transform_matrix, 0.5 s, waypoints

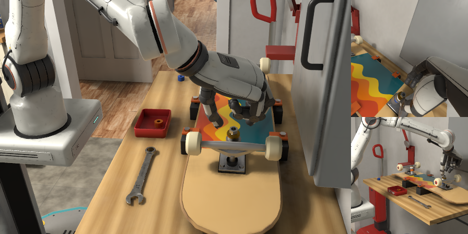R 642 -204 172, 3 27 -96, 95 28 11, 44, tips 22 33 177, 34 98 178, 9 99 178, -14 57 94, -31 55 85. Base. Camera 647 -903 573, -16 85 -50, 99 16 -4
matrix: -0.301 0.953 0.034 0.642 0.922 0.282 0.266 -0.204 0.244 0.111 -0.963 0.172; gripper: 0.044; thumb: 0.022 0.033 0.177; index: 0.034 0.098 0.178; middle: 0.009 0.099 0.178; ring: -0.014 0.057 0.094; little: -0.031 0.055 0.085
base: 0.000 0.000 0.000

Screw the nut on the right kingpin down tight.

matrix: -0.761 0.648 0.032 0.643 0.631 0.728 0.268 -0.204 0.150 0.224 -0.963 0.167; gripper: 0.022; thumb: 0.022 0.044 0.176; index: 0.034 0.087 0.178; middle: 0.009 0.088 0.178; ring: -0.014 0.058 0.093; little: -0.030 0.055 0.085
